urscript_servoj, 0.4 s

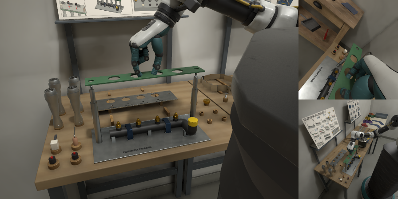R joints 0 39 120 59 -79 -22, 404 -283 201, -2 2 -100, 72 69 0, 13, tips 15 27 124, 15 65 125, 7 45 63, -10 43 56, -22 41 51. Torso joints 462. Base. Camera 134 210 393, 42 -79 -44, -89 -46 -2
servoj([-0.0051, 0.6889, 2.0886, 1.0299, -1.3726, -0.3787])
rq_move(221)
set_thumb([0.015, 0.027, 0.124])
set_index([0.015, 0.065, 0.125])
set_middle([0.007, 0.045, 0.063])
set_ring([-0.010, 0.043, 0.056])
set_little([-0.022, 0.041, 0.051])
set_torso([0.462])
set_base([0.000, 0.000, 0.0000])

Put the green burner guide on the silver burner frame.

servoj([-0.0121, 0.6750, 2.0788, 1.0159, -1.3645, -0.3853])
rq_move(255)
set_thumb([0.015, 0.040, 0.120])
set_index([0.017, 0.052, 0.121])
set_middle([0.007, 0.045, 0.062])
set_ring([-0.010, 0.042, 0.056])
set_little([-0.021, 0.040, 0.052])
